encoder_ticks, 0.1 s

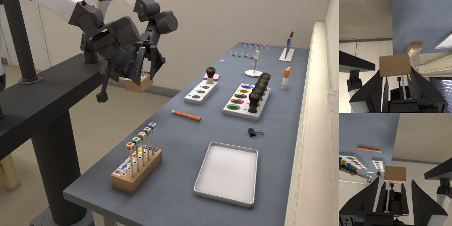R joints 15 15 106 34 42 -55, 417 -97 935, 8 79 -61, -99 13 3, 75. L joints 26 30 88 40 44 -61, 431 15 917, -8 -76 -64, 99 -11 0, 60. Camera 754 -863 1246, -22 86 -46, 97 25 0
2222,2216,3255,2433,2529,1419,75,2339,2386,3048,2509,2544,1351,60

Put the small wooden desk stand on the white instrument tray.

2223,2219,3255,2421,2530,1425,75,2339,2386,3048,2509,2544,1350,50
